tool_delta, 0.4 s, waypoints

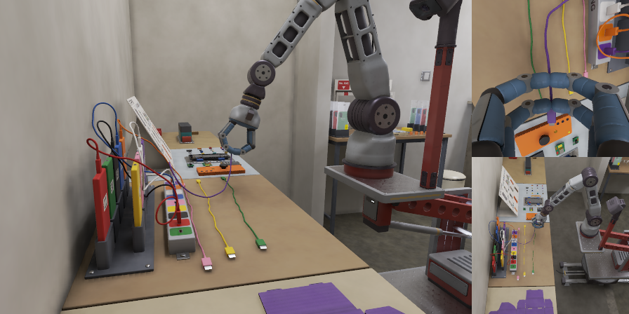R -13 200 985, -35 93 -13, -93 -36 -10, 0, tips 19 -6 131, 18 5 132, -18 8 131, -18 -7 131. Base. Camera 310, 0 21 98, 100 0 0

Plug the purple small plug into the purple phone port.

R528569448451513543500t499511492i500484489m500486491r500514490
